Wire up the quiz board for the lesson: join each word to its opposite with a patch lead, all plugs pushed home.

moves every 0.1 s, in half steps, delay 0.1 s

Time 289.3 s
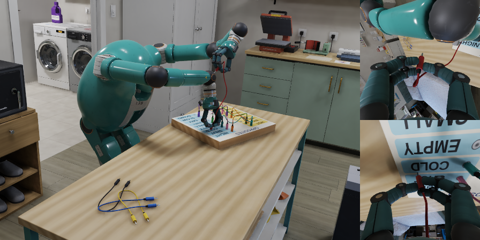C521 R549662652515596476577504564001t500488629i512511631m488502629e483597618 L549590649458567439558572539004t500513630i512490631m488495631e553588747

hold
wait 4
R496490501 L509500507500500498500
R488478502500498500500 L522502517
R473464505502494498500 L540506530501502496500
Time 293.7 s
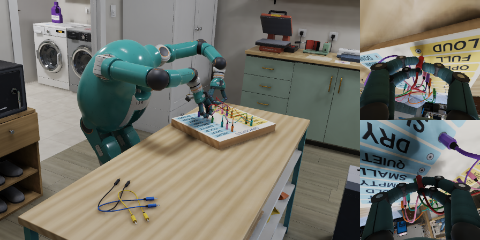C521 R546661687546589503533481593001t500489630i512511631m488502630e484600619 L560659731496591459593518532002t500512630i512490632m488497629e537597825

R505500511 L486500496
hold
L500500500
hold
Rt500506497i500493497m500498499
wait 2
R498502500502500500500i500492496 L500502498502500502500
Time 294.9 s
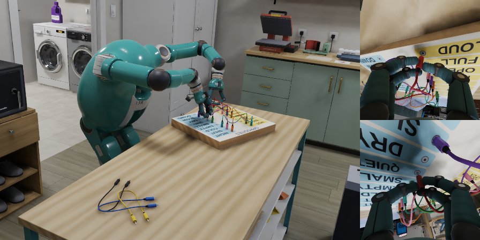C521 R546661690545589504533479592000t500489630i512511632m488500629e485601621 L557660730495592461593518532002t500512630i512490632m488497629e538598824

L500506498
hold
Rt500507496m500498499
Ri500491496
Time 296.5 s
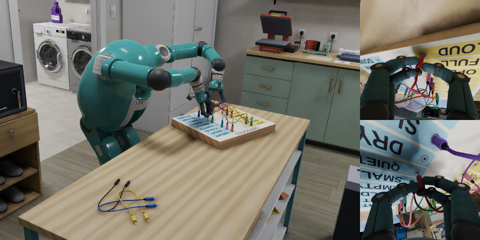C521 R547661689540591506533479592000t500489630i512512632m488499629e485600621 L557662730495593462593518532002t500512629i512489632m488497629e539599823

hold
hold
hold
hold
R500502500499500496500
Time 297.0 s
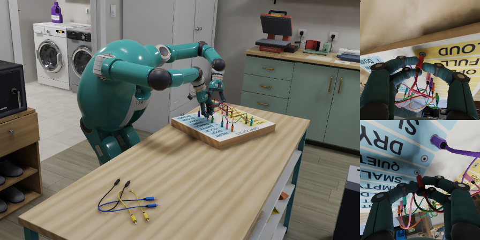C521 R547661690538592507533480592000t500489630i512512632m488499629e486600622 L557662730495593462593518532002t500512629i512489632m488497629e539599823

R498506500499500494500
R498508500
R500508498500500498500
hold
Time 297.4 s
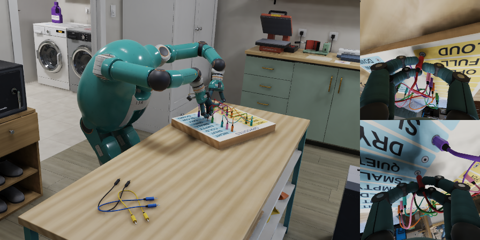C521 R547662689540591506533479592000t500489630i512512632m488499629e485601621 L557662730495592462593518532002t500512629i512489632m488497629e539599823

R500502500
hold
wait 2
Rt500512492i500486492m500494496 Lt500489494i500514492m500505497
R500502500t500519486i500481488m500489492 Lt500483488i500519487m500510493
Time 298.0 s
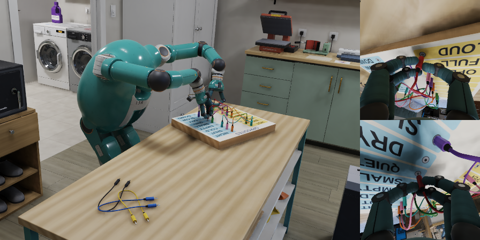C521 R547662689541591506533479592000t500489630i512512632m488499629e485601621 L557662730495592462593518532002t500512629i512489632m488497629e539599823

R500504500t500521483i500478486m500488490 L500504500t500480485i500522485m500511491
R500508500m500488491 L498508500t500479485i500524484m500509494
R500510500 L498510500i500525483m500507496
R500512500t500520484 L500512498t500481486m500509494
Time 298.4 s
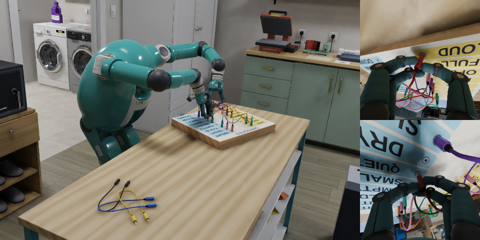C521 R547663689541591506533479592000t500491629i512513633m488497628e485602621 L557662730495592462593518532000t500510629i512488633m488502626e539600823

R500512500 L500514498t500482487i500527481
R500512500 L498514500
L498514500500500502500
hold
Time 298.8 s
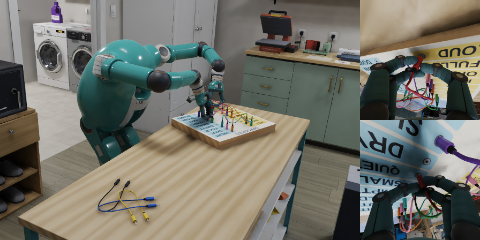C521 R547664689541591506533479592000t500491629i512513633m488496628e485603621 L557663730495592462593518532000t500509628i512487634m488503626e539600823

L498510498t500483489i500527480
hold
hold
hold
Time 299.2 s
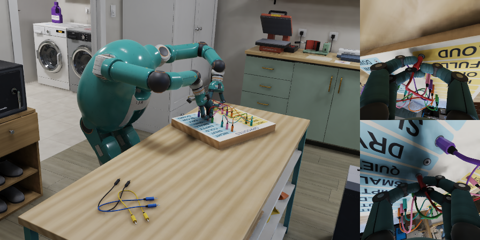C521 R547664689541591506533479592000t500491629i512513633m488496628e485603621 L557663730495592462593518532000t500509628i512487634m488503626e539600823

hold
hold
Lt500483490i500527479
Lt500487493i500522486m500505496
Rt500514490i500482489m500497496 Lt500495498i500508496m500502499
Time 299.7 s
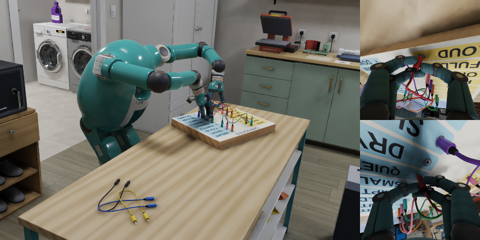C521 R547665689541591506533479592000t500491629i512513633m488496628e485603621 L558663730495592462593518532000t500509628i512487634m488503626e539600823

Rt500501497i500494494m500510500 Lt500501500i500499500m500499500
Rt500492501i500503497m500519502 Lt500502500i500498500m500498500
Rt500490502i500504498m500520503 Lt500504500i500496500m500496500
Rt500490502i500505499m500516503 Lt500504500i500495500m500495500
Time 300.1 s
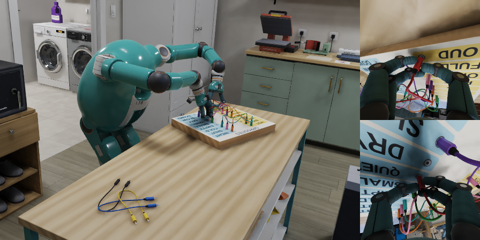C521 R547665689541591506533479592005t500488629i512513630m488506628e485603621 L557664730495592462593519532000t500511628i512486634m488502627e539601823

Rt500496500i500503500m500508501 Lt500507500i500495498m500485502
Ri500501500m500502500 Lt500504501i500498498m500485503
Lt500503501i500500498m500487503
Rt500501500 Lm500493502
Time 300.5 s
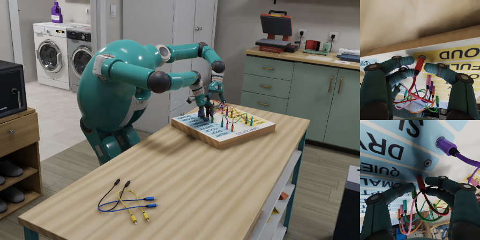C521 R547665689541591506533479592019t500481629i512517630m488517630e485603621 L557664730495592462593519532013t500516628i512482632m488491628e539601823

Li500501499m500496502
hold
R500500500500500502500 L500500500502500500500
R500498500497500508500 L500498500506502499500
R500492500496500514500 L500494500514502498500
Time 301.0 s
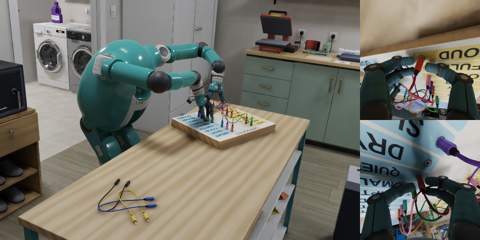C521 R547665689540591506533479592018t500482629i512517630m488517630e485603621 L557664730495593463593519532017t500517629i512483631m488484631e539601823

R500488500497498522500 L502488502521502497500
R498486502496496528500 L502486502525502495500
R498486502496496530500 L502486502527502495500
R498486500496498530500 L502486502529504496500
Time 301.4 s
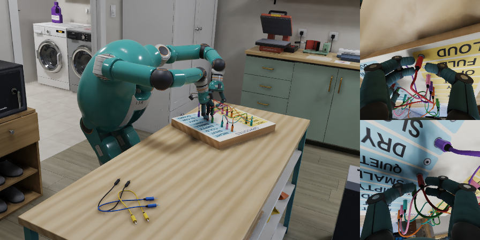C521 R546663689526597504534487593018t500482629i512517630m488517630e488600626 L557662731496597476594512533017t500517629i512483631m488484631e543603818

R498486500496498528500 L502486502525504495500
R498490502497498524500 L500488502521502495500
R498492502496498518500 L500492502517502496500
R500494500496498512500 L500494500512502498500
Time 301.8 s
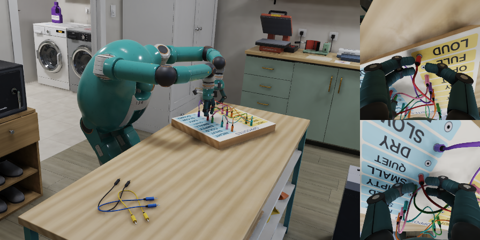C521 R545660689506600501534497594018t500482629i512517630m488517630e492598633 L558659732499600494594502533017t500517629i512483631m488484631e548604809

hold
R500500498500500502500 L500500500502500500500
hold
hold
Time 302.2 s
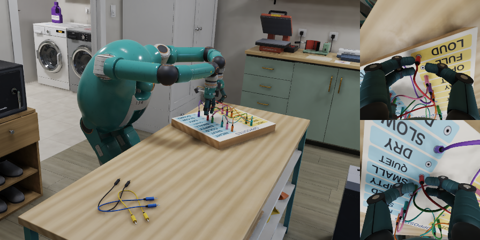C521 R545660689500600500533500594018t500482629i512517630m488517630e493598635 L558659732500600500595500532017t500517629i512483631m488484631e549604806

hold
R498500502t500505500i500496500m500496500 Lt500495501i500505500m500505500
hold
Ri500495500m500496500 L500502500t500495500i500505500m500505500
R500502500t500503500i500495500m500496500e500494500 L500504500t500496500i500505500m500505500
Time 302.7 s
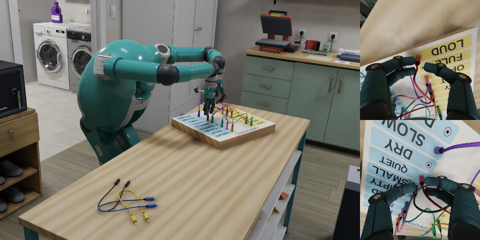C521 R545660689500600500533500594014t500484629i512516630m488515630e493598635 L558659732500600500595500532014t500516630i512485631m488485631e549604806

R500504500t500503500i500495500m500496500 L500504500t500497500i500505500m500505500
R500504500t500503500i500495500m500496500 L500504500t500497500i500505500m500505500e500494498
R500506500t500504500i500495500m500496500 L500506500t500496500i500505500m500505500
R500510500t500504500i500495500m500496500 L500508500t500496500i500505500m500504500
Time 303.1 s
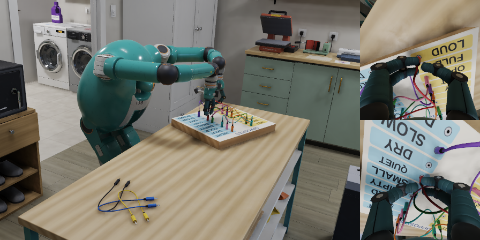C521 R545660689500600500533500594004t500489630i512509630m488510630e493597635 L558659732500600500595500532002t500510630i512491631m488492631e549604806

R500512500t500504500m500496500 L500514500t500496500
R500510500t500500499i500499500m500500501 L500520498t500499498i500502499m500502499
Rt500501498i500499499m500499499 L500528500t500498498i500502499m500502499
R500506500t500502498i500498499m500499499 L500532500
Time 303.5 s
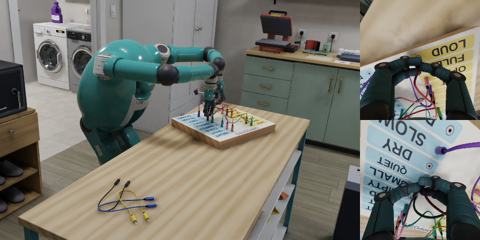C521 R545662689500600500533500594000t500493630i512505630m488506630e493598635 L558661731501600499595499532000t500507629i512496629m488496630e549605806

Rt500503499m500498500 L500532500t500498499
Rt500503499i500498499m500498500 L500532498502500502500t500497499m500499502
R502506500t500504498i500498499 L500528498m500499502
R502508500i500498499m500498499 L498530498t500496499i500499503
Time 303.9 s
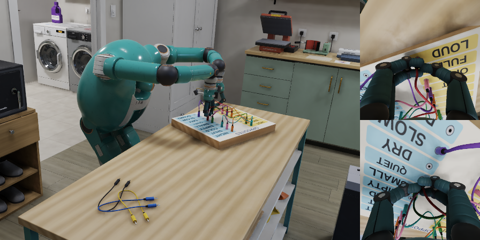C521 R545662689500600500533500594000t500493629i512504630m488505629e493599635 L558663731501600499595500532000t500508628i512499626m488499626e549606806

R502508500t500504498i500497499m500498500 L496530501m500500503
R502510500 L493530505t500495498i500500502m500500502
R502510500 Lm500501502
R502512500t500501500i500499500m500501501 L494528503
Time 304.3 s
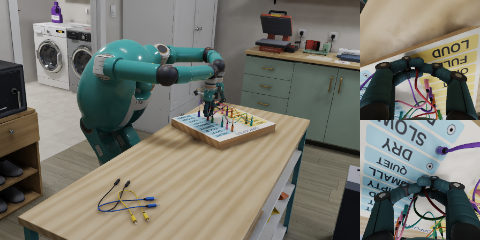C521 R545663689500600500533500594000t500494628i512502629m488503628e493599635 L558663732501600499595500532000t500507628i512499626m488499626e549606806

R502516500m500502502 L496520501
R502522498 L498512500
R502524498 L498504500i500500502
R502526500 L498498500
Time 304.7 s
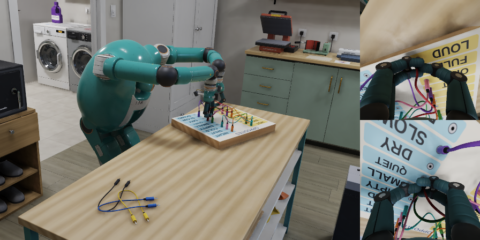C521 R545664689500600500533500594000t500494627i512502628m488502627e493600635 L558663732500600499595500532000t500508628i512499626m488499626e549606806

R502528500 L498496500
R500530502 L498496500t500494497i500501500m500501500
L498496500
Rt500504500m500502503
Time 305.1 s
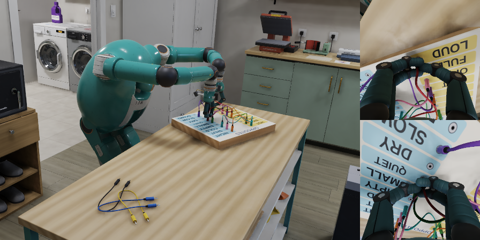C521 R545664689501600500533499594000t500493627i512501627m488501626e493600635 L558662732500600500595500532000t500507629i512499628m488499628e549605806

Lm500502499
Ri500500502m500501503
R500528502
R500514502t500500501i500505503m500506504 L500498500t500499498i500496501m500496501
R497500504t500490503i500514504m500515505 L500494500t500509500i500486502m500486502
R499490504t500484504i500520503m500518504 L498488500t500516501i500480502m500480502
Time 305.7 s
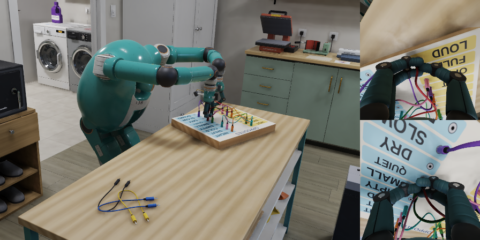C521 R545664689501600500533499594000t500493627i512501627m488501626e493600635 L558662732500600500595500532000t500507629i512498628m488499628e549605806

R499482504t500484502i500519503m500520504 L498486500t500516502i500482502m500481502
R500482502i500514501m500514502 L500490500t500510501
R500486500t500496500i500506501m500507501 L500494500
R500492498t500499500i500502500m500502500 Lm500498500
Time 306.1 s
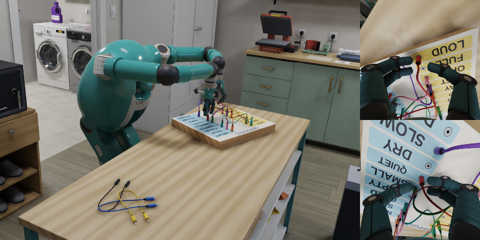C521 R545660690500600500533500594028t500477630i512522631m488522631e493598635 L557659732500600500595500532028t500523630i512478631m488478631e549604806

L500500500
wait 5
R500502500
hold
hold
R494494503500508500500t500502500i500499500m500499500 L499492506
R485484504502518500500t500504498i500497499m500497499 L496480512
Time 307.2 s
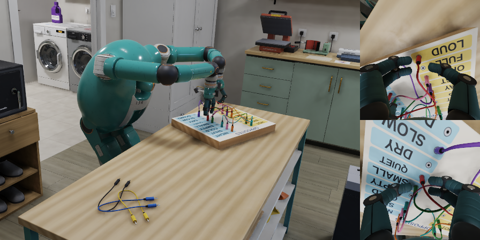C521 R545660689500600500533500594029t500476630i512523631m488523631e493598635 L557659732500600500595500532029t500524630i512477631m488478631e549604806

R479468505502530500500t500502500i500499500m500499500e492474487 L491456525500498500500
R473460505502542500500t500503499i500498499m500498499 L484436532498492498500
R468454498502556500500t500505498i500496498m500496498 L483422520495478493500
R470452484502566500500t500506497 L486422496493462489500
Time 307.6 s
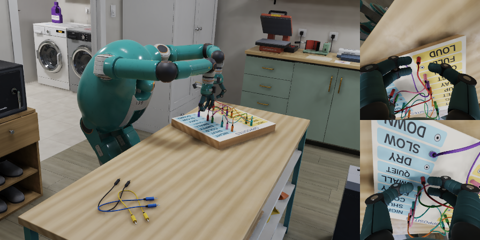C521 R541654690500600501553499585025t500479629i512521630m488521630e492593633 L556650737501600499594499534029t500524630i512477631m488478631e547598811

R480458469502572500500t500499501i500499501m500499501 L498436466490452487500
R488468456504574503500t500498501i500500501m500500501 L512454441488448486500
R496476451504574503500t500496503i500501502m500501502e476480467 L523462434485446488500e525496445
R500478452504576503500t500498501e476478471 L525458435483446488500e523490447
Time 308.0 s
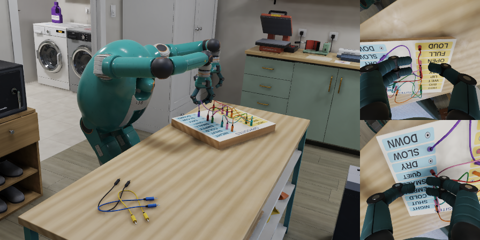C521 R536645686501600502584499554019t500483628i512518630m488518629e487589625 L555637732510599494581495559029t500524630i512477631m488478631e548594807

R500478452502578502500 L521448444483454490500
R500480452501576504500 L516446454487464492500
R500480454501576504500 L508464469493480495500
R500478456502576502500 L503482480
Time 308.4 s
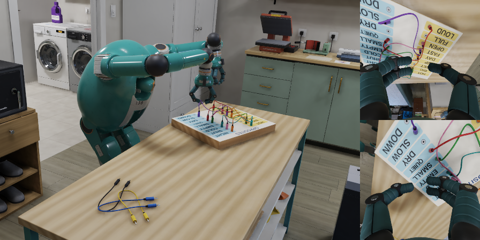C521 R536640675500600504600500499022t500480629i512519631m488519631e482585619 L560626719521597488554499584029t500524630i512477631m488478631e553591796

R500476456502576502500e475478478 L501492492
R498472455503576504500 L501498496
R496470455503574504500
R496470453501574504500 L500502500
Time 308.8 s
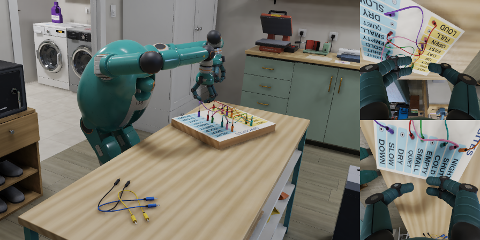C521 R536634664500600506579504439022t500480629i512519631m488519631e476581614 L560622716523597488549500587029t500524630i512477631m488478631e553591793

R494468453501572504500
R492468457501566504500e474474486
R491468460501558504500
R489468462501552504500
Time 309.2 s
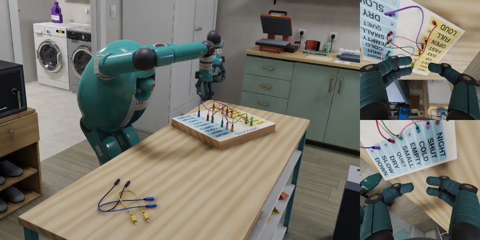C521 R535628654500600507538507408022t500480629i512519631m488519631e471577610 L560623716523597488549500587029t500524630i512477631m488478631e554591793

R488474466501540504500
R488482472502528502500
R490496483500518502500
R495506493500510502500
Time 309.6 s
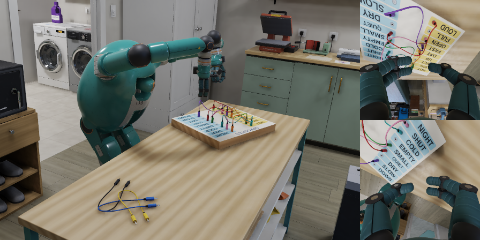C521 R532622647500600509507509401022t500480629i512519631m488519631e465574608 L560622716523597488549500587029t500524630i512477631m488478631e554591793

hold
R500504500500502500500
hold
R500500500
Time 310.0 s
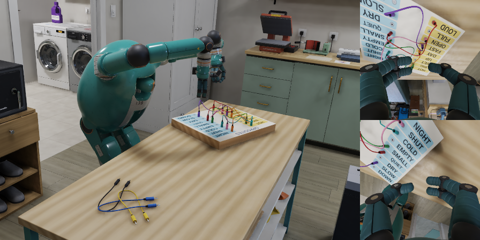C521 R532623646500600509502509400022t500480629i512519631m488519631e465574607 L560623716523597488549500587029t500524630i512477631m488478631e554591793

hold
hold
hold
R502498500
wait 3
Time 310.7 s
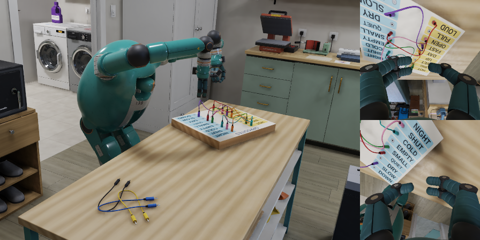C521 R532622646500600509501509400022t500480629i512519631m488519631e465574607 L560623716523597488549500587029t500524630i512477631m488478631e554591793

hold
B500498500
B500495500
B500493500
B500491500
B501488500
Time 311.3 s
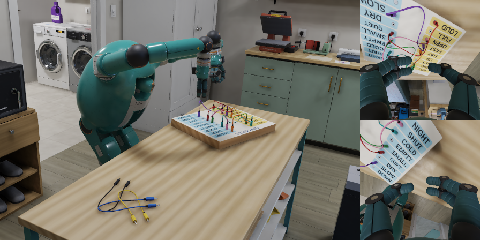C521 R531622645500600509501509400022t500480629i512519631m488519631e464574606 L560623715523597487549500587029t500524630i512477631m488478631e553591792

B501486500
B501484500
B500482500
R498500500 B500480500
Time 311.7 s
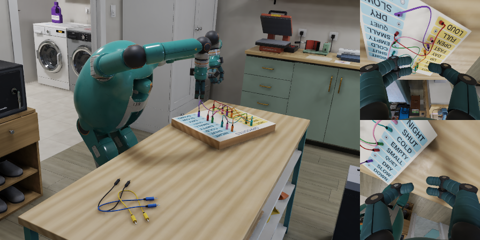C521 R528622639500600509501509400022t500480629i512519631m488519631e462574600 L557623709523597488549500587029t500524630i512477631m488478631e550591786

B501478500
B501476500
B501474500
B501472500
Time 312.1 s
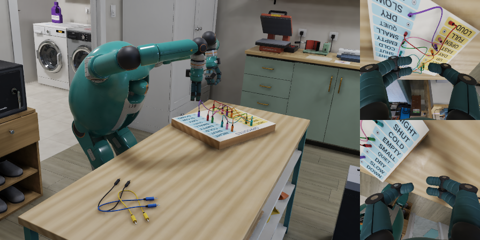C521 R524622632500600509501509400022t500480629i512519631m488519631e457574592 L553622702523597488549500587029t500524630i512477631m488478631e546591778

B501470500
B501469500
B501467500
B501466500
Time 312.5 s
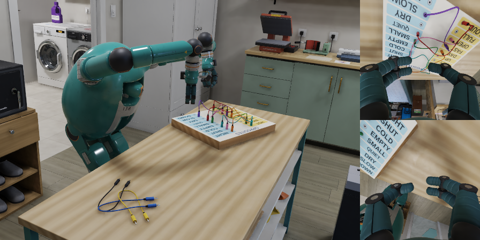C521 R519622621500600509501509400022t500480629i512519631m488519631e451574581 L548623691523597488549500587029t500524630i512477631m488478631e540591767

B501465500
B501464500
B502463500
B502462500
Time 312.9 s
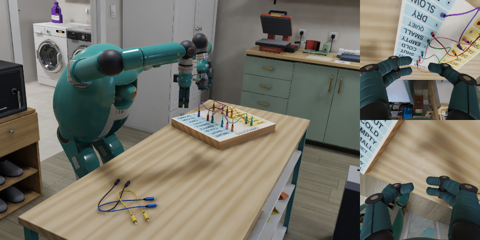C521 R511622606500600509501509400022t500480629i512519631m488519631e444574567 L540623676523597488549500587029t500524630i512477631m488478631e533591753

B501461500
B501461500
B501460500
B502459500
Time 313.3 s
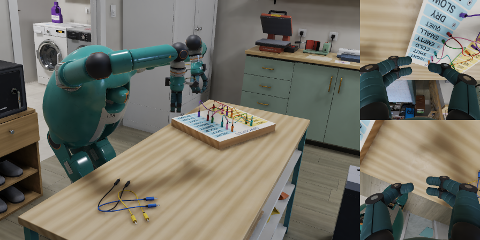C521 R503622591500600509501509400022t500480629i512519631m488519631e437574552 L532623661523597488549500587029t500524630i512477631m488478631e525591738

B502459500
B501459500
B501460500
B501461500
